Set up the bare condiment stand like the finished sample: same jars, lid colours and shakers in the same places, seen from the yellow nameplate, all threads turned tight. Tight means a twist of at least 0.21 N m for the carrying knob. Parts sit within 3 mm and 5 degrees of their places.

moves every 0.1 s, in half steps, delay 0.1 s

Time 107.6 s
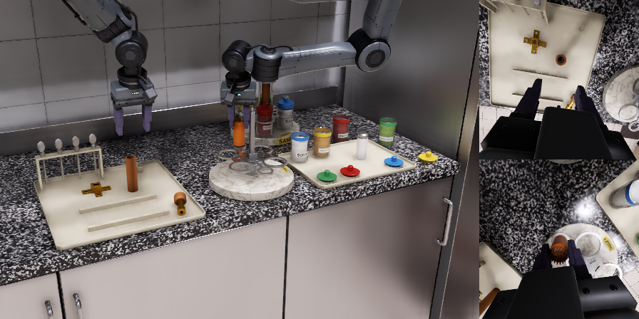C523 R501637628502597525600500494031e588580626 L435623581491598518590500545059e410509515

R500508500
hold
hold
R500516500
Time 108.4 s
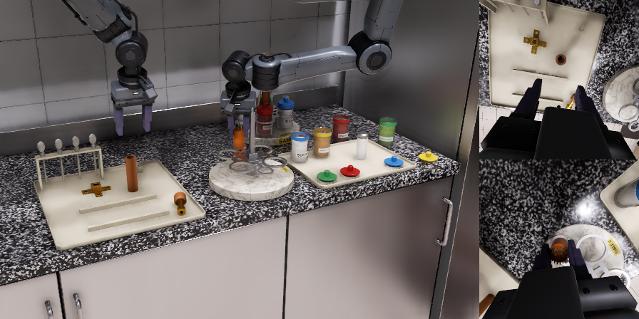C523 R501645629502597525600499494031e588582622 L435623581491598518590500545059e410509514

R500520500
R500510500
hold
hold
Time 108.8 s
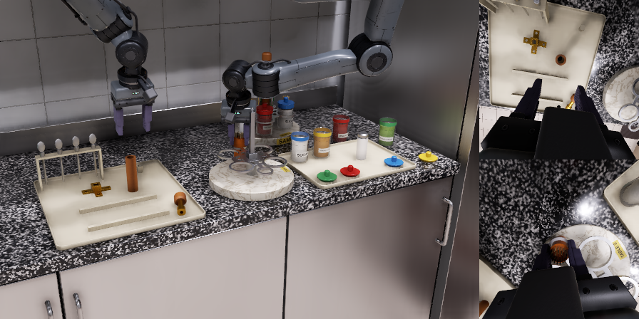C523 R502649628502597526600500494031e587582619 L435623581491598519590500545059e410509515

R500500500
hold
hold
hold
R500500500500500500510
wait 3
R500498498
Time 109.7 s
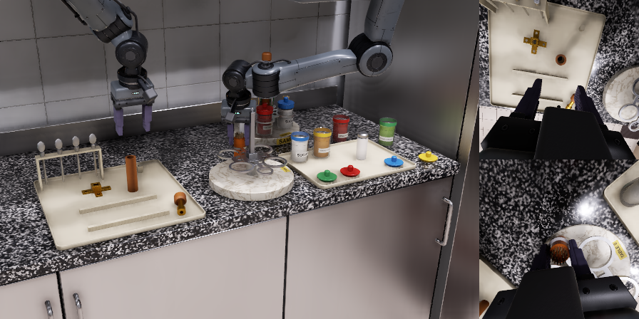C523 R502649628502597526600500494041e588582619 L435623581491598519590500545059e410509514

R500484498
R500464500
R503434503
R510410506500502500500
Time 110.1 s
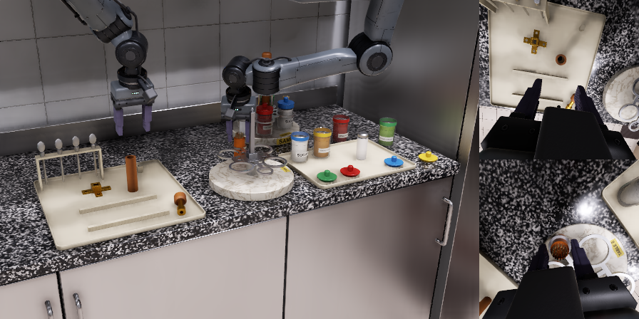C523 R502645628502597525600500494041e588582621 L435623581491598519590500545059e410509514

R545428519500506500500
R588466536500510498500
R612494544500514498500
R615508546500514500525
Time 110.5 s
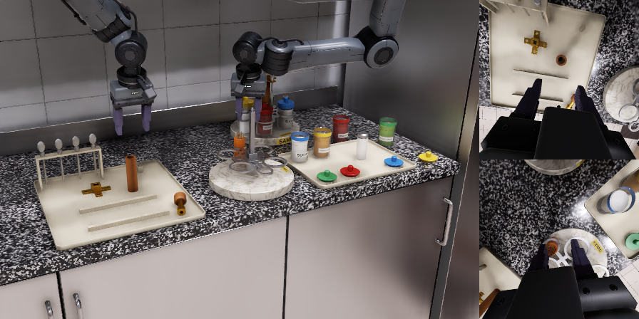C523 R512631632503597525599500490041e597579632 L435623581491598519590500545059e410509514

R612514544500514500500
R615516546502514498500
R615514546502514500500
R613514546500512500500
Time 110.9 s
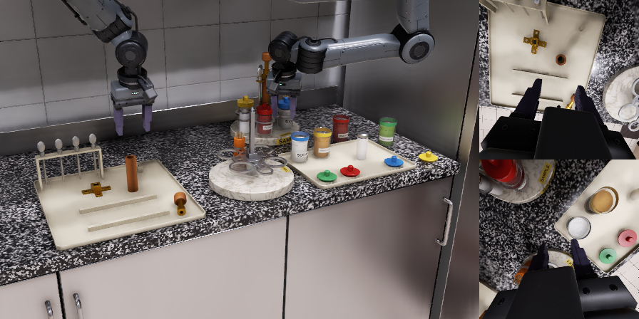C523 R537633643506597525598500479041e621576633 L435623581491598519590500545059e410509514

R606518542500512500500
R592520537502512500500
R565526526
R532532513502504500500
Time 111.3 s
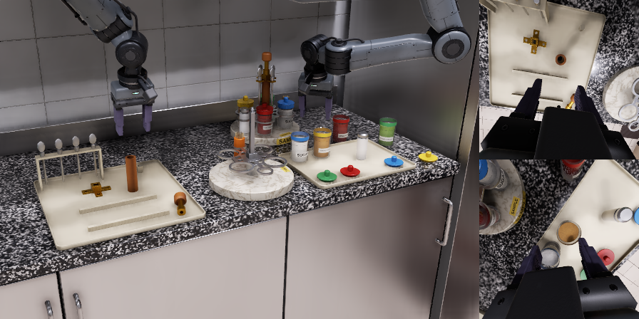C523 R561637652507597524595500470066e639573617 L435623581491598519590500545059e410509514

R509526504
R500510502500500500500
hold
R498500500
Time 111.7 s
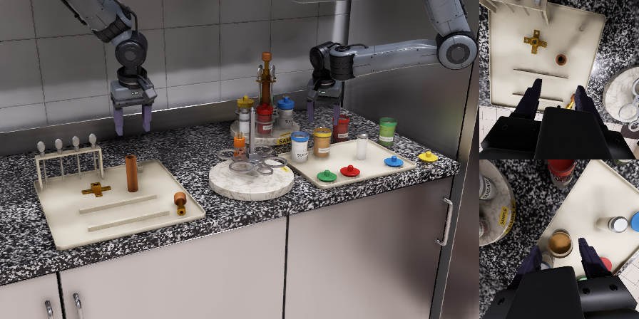C523 R565642654508597524595500468066e639574607 L435623581491598519590500545059e410509514

hold
hold
R500516498
R498532498
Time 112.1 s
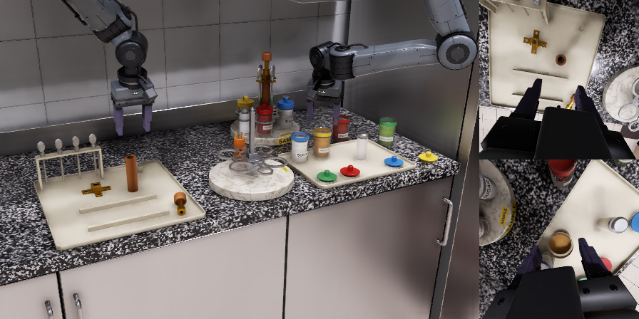C523 R565642654508597524595500469066e639574607 L435623581491598519590500545059e410509515

R496540499
R498544500
R502540500
R502532498
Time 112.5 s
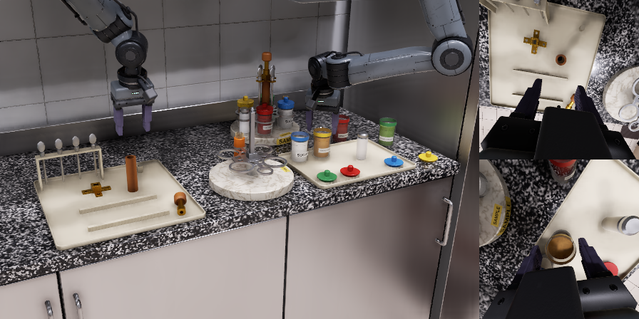C523 R565650654508597524595500469066e633577599 L435623581491598518590500545059e410509515

R500516500
R500504500
R500500500
R500500500500500500481
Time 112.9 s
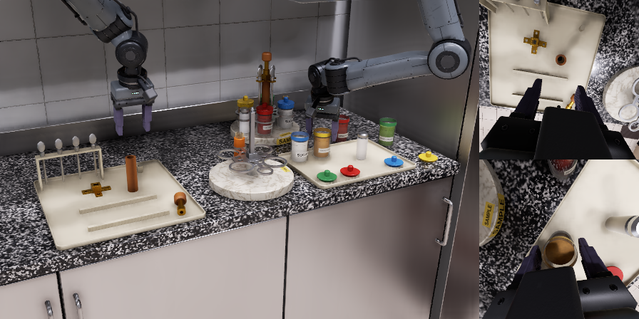C523 R565654654508597524595500469066e631578595 L435623581491598519590500545059e410509515

hold
hold
hold
hold
hold
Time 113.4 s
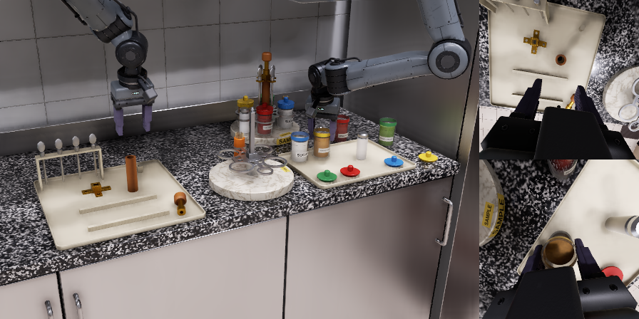C523 R565654654508597524595500469053e631578595 L435623581491598519590500545059e410509515

hold
R500500500500500500490
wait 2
R500482500
R500460500
R498432502
R495410497500498500500
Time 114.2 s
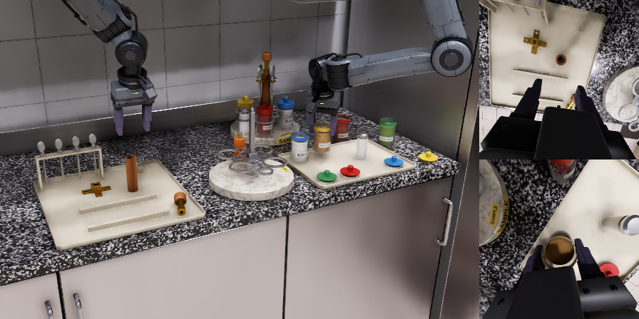C523 R565648653508597524595500469053e634577598 L435623581491598519590500545059e410509514

R486404476500488500500
R479412451500478500500
R470444423500466498500
R459478401498456498500
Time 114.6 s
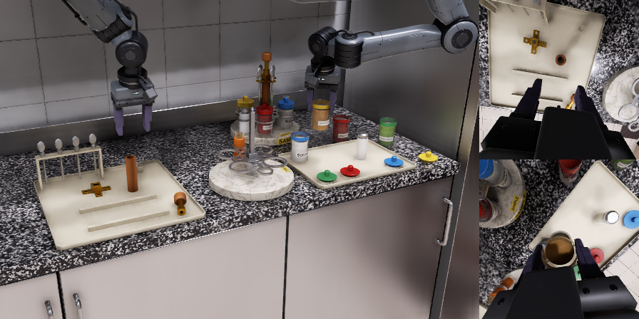C523 R561629646505596526598500481053e643568626 L435623581491598519590500545059e410509514

R453498390498452500500
R452504386498450500500
R452506388498450500500
R452508386498450500500
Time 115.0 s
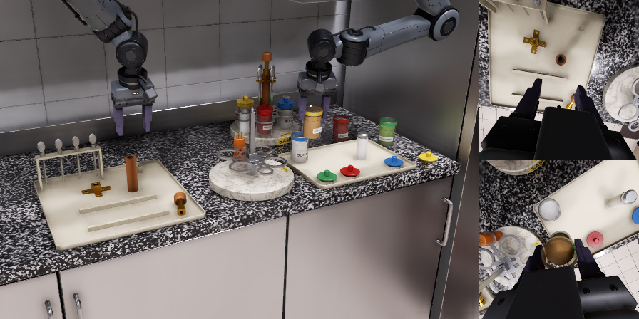C523 R552628623496596526599499517053e636563644 L435623581491598519590500545059e410509514

R446508389498448500500
R438506397498446500500
R421506411498444500500
R405508431498444500500
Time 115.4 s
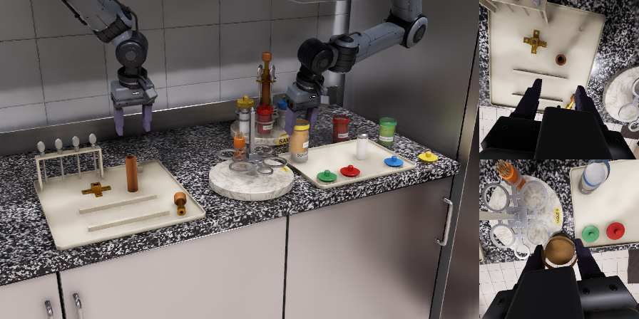C523 R539630600486597522584500554053e617569647 L435623581491598518590500545059e410509515

R392506457500446500500
R388504476500448500500
R393504489500454502500
R406504494500462502500
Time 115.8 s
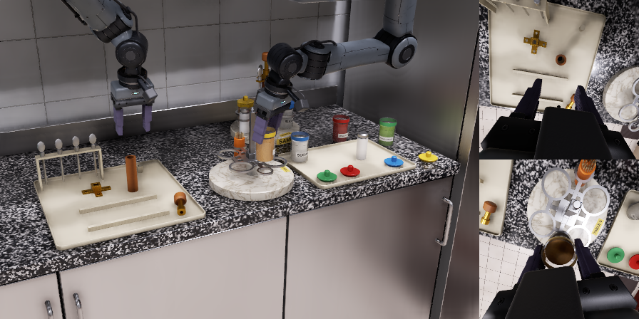C523 R515632591479597514555500583053e606579630 L435623581491598518590500545059e410509515

R436508500500474502500
R465514500500484500500
R486510501
hold
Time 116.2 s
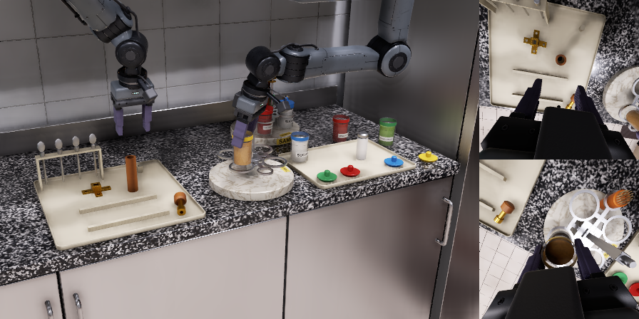C523 R503634590477597510540500592053e599583620 L435623581491598519590500545059e410509515

hold
hold
hold
R500502500498500500500
R502506500
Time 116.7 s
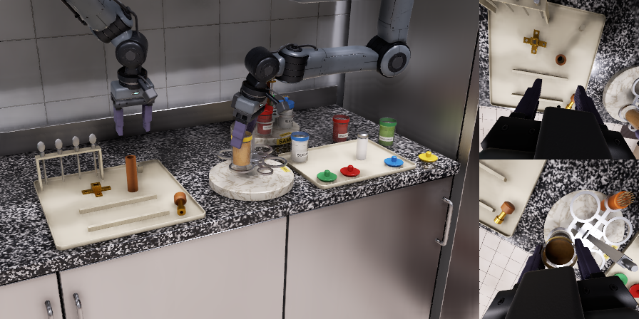C523 R503634591477597510540500592053e599583620 L435623581491598519590500545059e410509515

R502510500
R500510500
R500510500
R502508498
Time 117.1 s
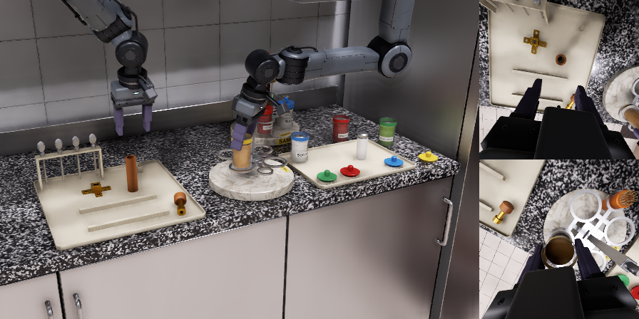C523 R503636591477597510540500592053e600583619 L435623581491598519590500545059e410509515

hold
hold
R500500500
R500516500
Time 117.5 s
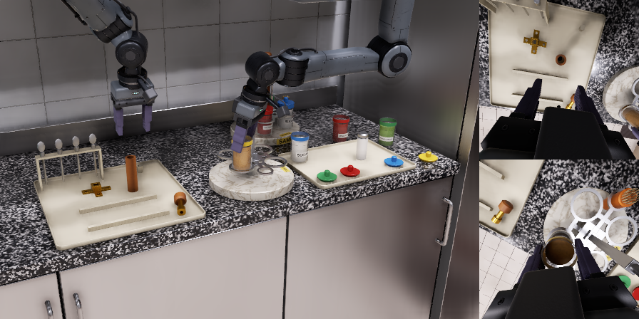C523 R503637590477597510540500592053e600583619 L435623581491598519590500545059e410509515

R500532500
R500540500
R500542500
R500532500
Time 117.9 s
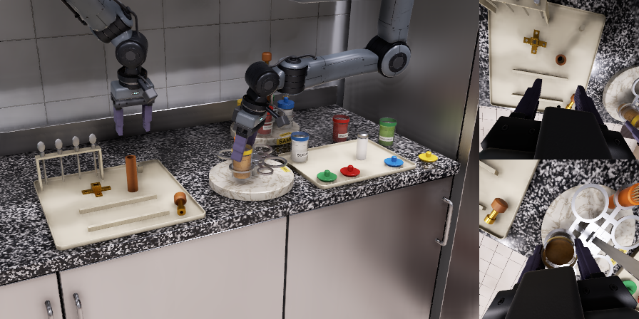C523 R503645590477597510540500592053e599583620 L435623581491598518590500545059e410509515

R500518500
R500508500
hold
hold
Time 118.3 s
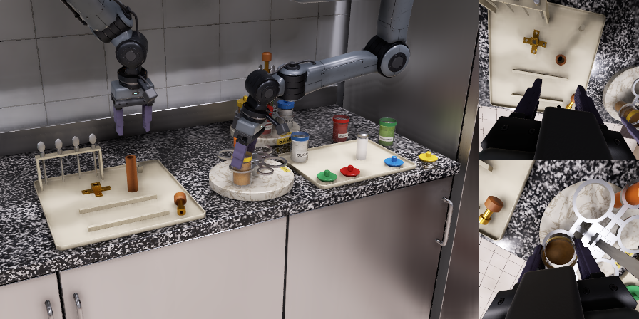C523 R503648590477597510540500592053e599583620 L435623581491598519590500545059e410509515

R500502500500500500510
R500502500500500500509
hold
hold
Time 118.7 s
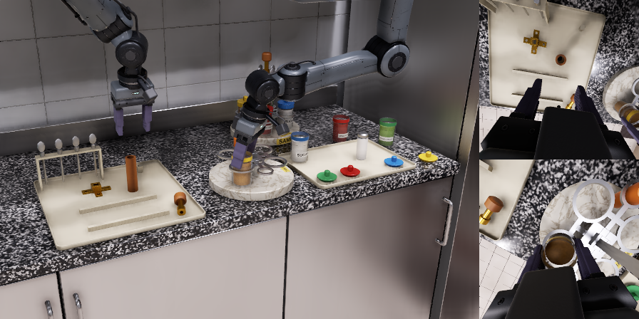C523 R503648590477597510540500592053e599583620 L435623581491598519590500545059e410509515

hold
hold
R500488500
R500470500
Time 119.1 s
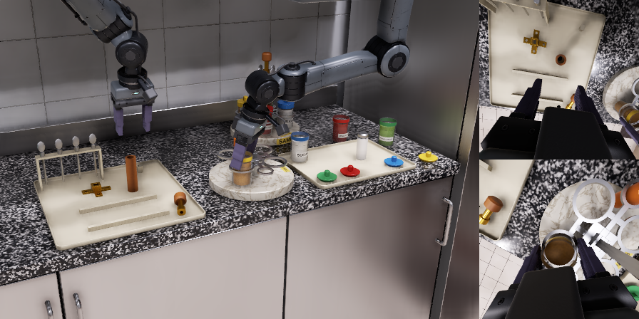C523 R503648590477597510540500592062e599583620 L435623581491598519590500545059e410509515

R500446500
R500420500
R500400500
R500388500
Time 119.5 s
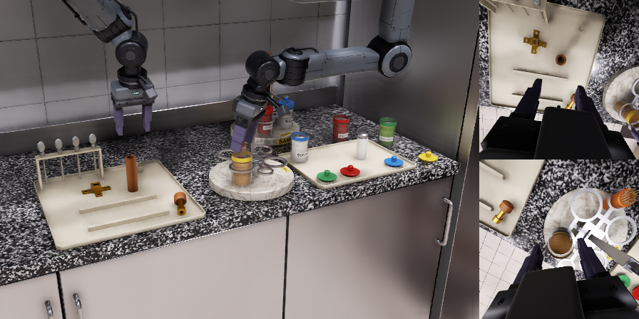C523 R503634590476597510540501592062e600583619 L435623581491598519590500545059e410509515

R506388509500504500500
R518394525500512500500
R538424549502524500504
R560470575502538498500
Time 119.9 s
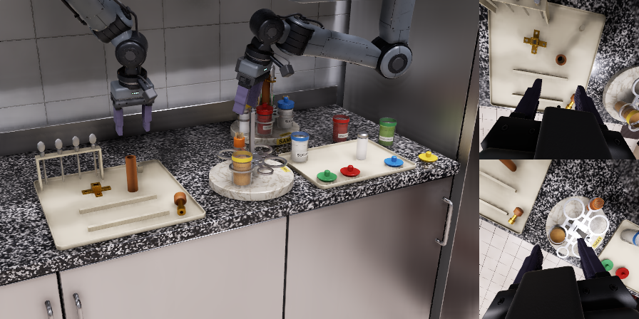C523 R506610594477597511545501589062e600583618 L435623581491598519590500545059e410509514

R572504592500546498500
R574520594500548500500
R574524592502548500500
R574526594502546500500
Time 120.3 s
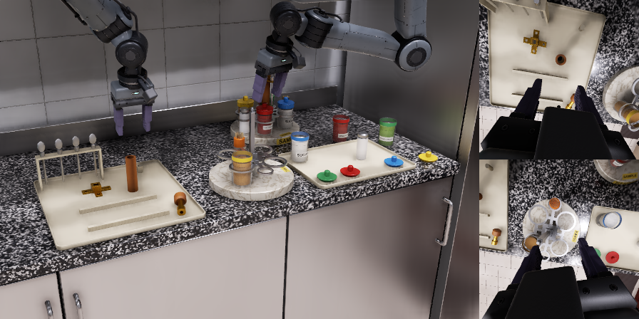C523 R522611614482597518573500568066e614580625 L435623581491598519590500544059e410509514

R574526592500546500500
R576526592500546500500
R568532583502544500500
R557542571502538500500
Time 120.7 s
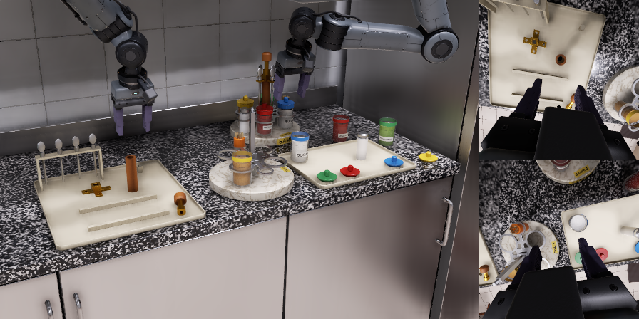C523 R538617634490597523592501538066e632574625 L435623581491598519590500545059e410509514

R541552554502526500500
R528560533502516500500
R514566515500508500500
R503568505
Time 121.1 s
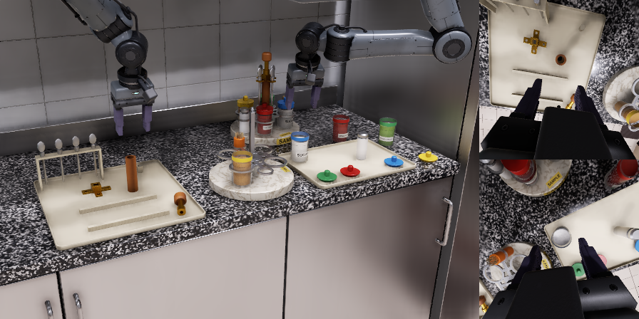C523 R547629644495597525598500521066e638573619 L435623581491598519590500545059e410509514

R500562500
R500548500502500500500
R500530500
hold
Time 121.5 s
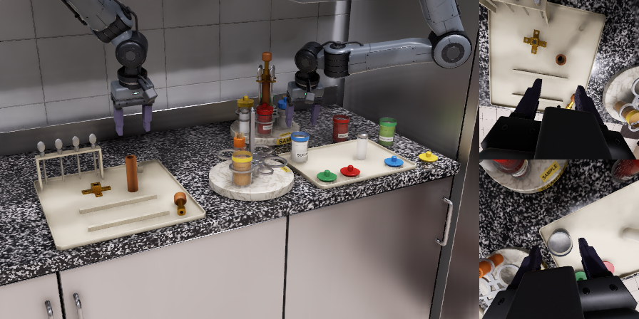C523 R547641645495597525598500520066e636575613 L435623581491598518590500545059e410509515

hold
hold
hold
R500516500
R500532498
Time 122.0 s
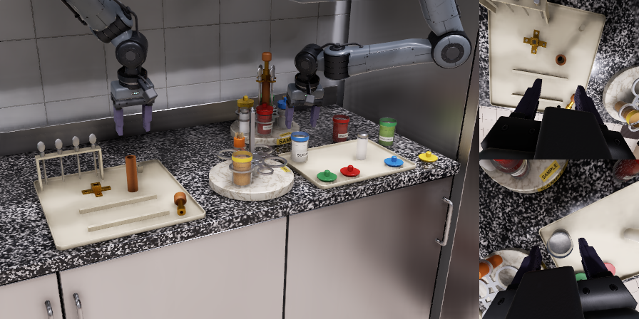C523 R547642645495597525598500520066e636575613 L435623581491598519590500545059e410509515

R498540498
R498544500
R500540500
R500530498
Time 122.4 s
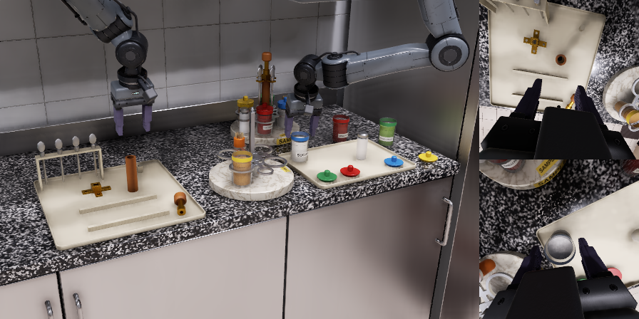C523 R547650645495597525598500520066e634576610 L435623581491598518590500545059e410509515

R500516500
hold
hold
R500500500500500500481
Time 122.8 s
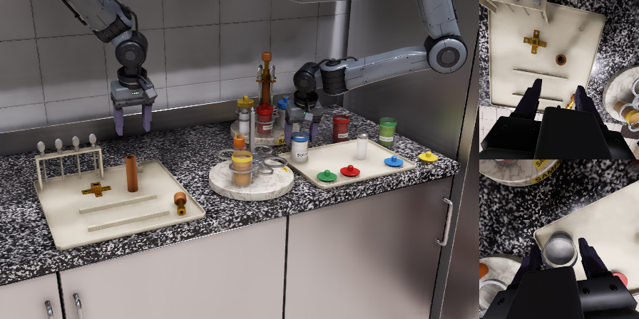C523 R547654645495597525598500520066e633577608 L435623581491598519590500545059e410509515

hold
hold
hold
hold
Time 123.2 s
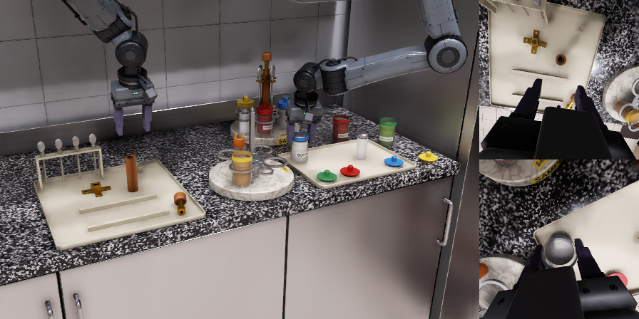C523 R547655645495597525598500520053e633577608 L435623581491598519590500545059e410509515

hold
hold
R500500500500500500490
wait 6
R500482500
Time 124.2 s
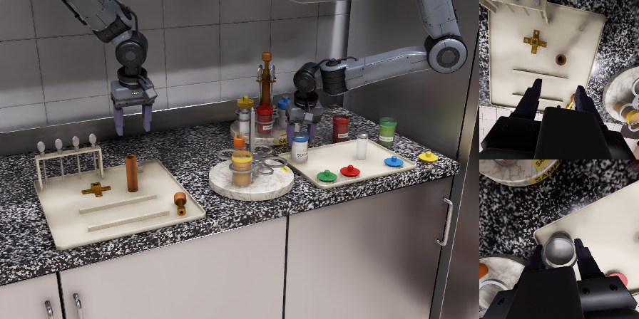C523 R547655645495597525598500520053e633577608 L435623581491598519590500545059e410509515

R500460500
R498434500500498500500
R493416495500492500500
R478418486500472500500
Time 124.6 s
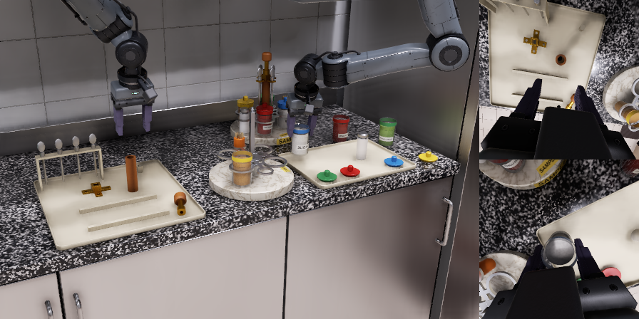C523 R546646644495597525598500521053e635576611 L435623581491598519590500545059e410509515

R464436475500450500500
R456464467500440500500
R453486465500438500500
R453496465500436500500
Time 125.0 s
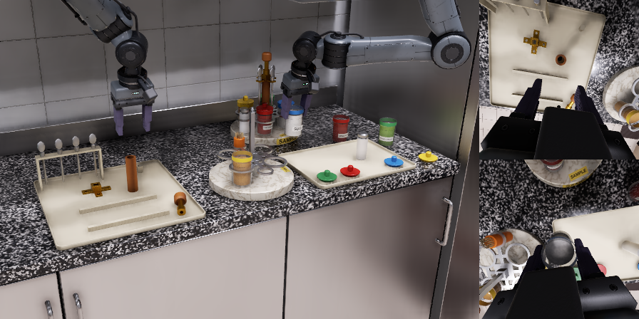C523 R540632640487597522586500552053e635575611 L435623581491598519590500545059e410509515

R455500465500436500500
R455502465500436500500
R456502467500438500500
R455500465500438500500
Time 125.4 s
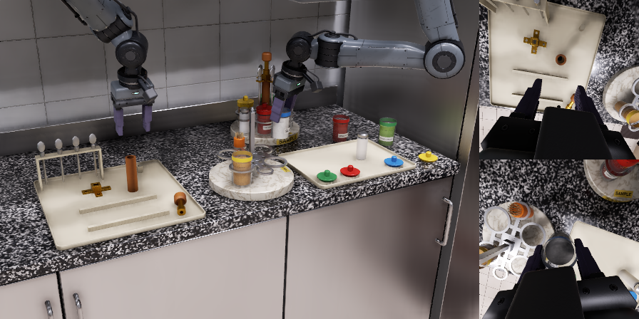C523 R529632632478597513550500586053e628579599 L435623581491598518590500545059e410509515

R457500465500438500500
R462500468500442500500
R467502473498450500500
R477508481498464500500
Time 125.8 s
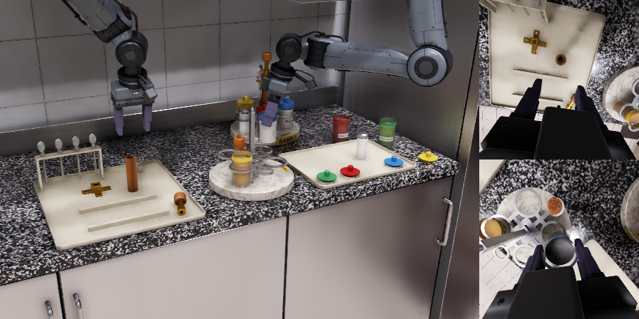C523 R520632624474597502505500600053e616581587 L435623581491598518590500545059e410509515

R487512487500480500500
R495508497
R500502500500498500500
R500500500
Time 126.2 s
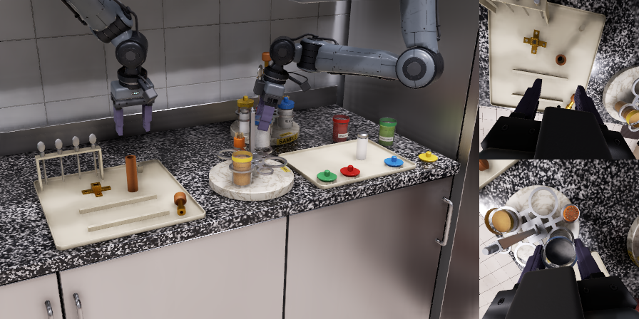C523 R516634621475597497487500599053e610582584 L435623581491598519590500545059e410509515

hold
hold
R500502500
R500506498
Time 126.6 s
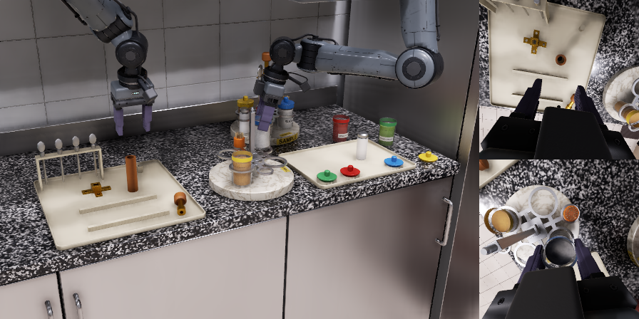C523 R516634621474597496487500599053e610582583 L435623581491598519590500545059e410509515

R500508498502500500500
R500510500
R500510502
R500508500
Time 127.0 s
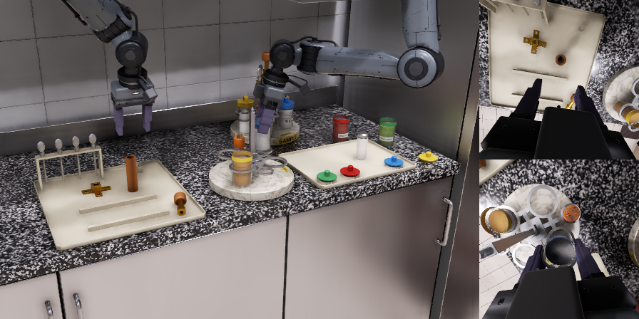C523 R516636621475597497487500599053e611582586 L435623581491598519590500545059e410509514

hold
hold
hold
R500502500
R500516500
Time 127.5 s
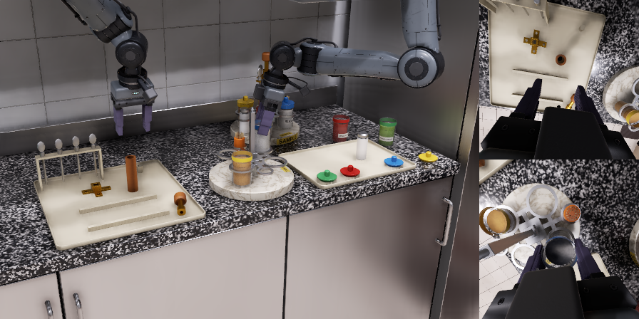C523 R516637621475597497487500599053e612582587 L435623581491598519590500545059e410509515

R500530500
R500540500
R500542500
R500532500
